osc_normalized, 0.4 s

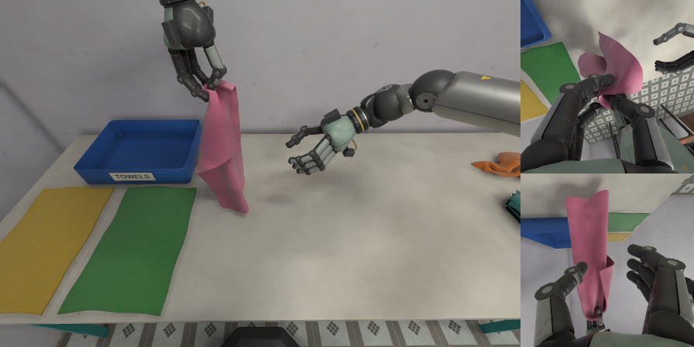R 535 -91 294, -10 83 -54, -99 -12 0, 60, tips 0 -39 145, 23 38 147, 0 38 147, -23 38 147. L 566 106 447, -7 -17 -98, -33 -93 18, 0, tips 0 2 141, 23 1 142, 0 -15 149, -23 2 143. Base. Head 0 48. Camera 134 -1 665, 67 0 -75, 0 -100 0

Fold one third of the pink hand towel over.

[0.081, 0.149, 0.210, 0.033, 0.011, 0.149, 0.09, 0.000, 0.007, 0.000, 0.000, -0.006, 0.000, 0.000, -0.006, 0.000, 0.000, -0.006, 0.000, 0.001, 0.002, 0.000, 0.000, 0.000, 0.000, 1.00, 0.000, 0.000, 0.000, 0.000, 0.000, 0.000, 0.000, 0.000, 0.000, 0.000, 0.000, 0.000, 0.000, 0.000, 0.000, 0.000, 0.000]
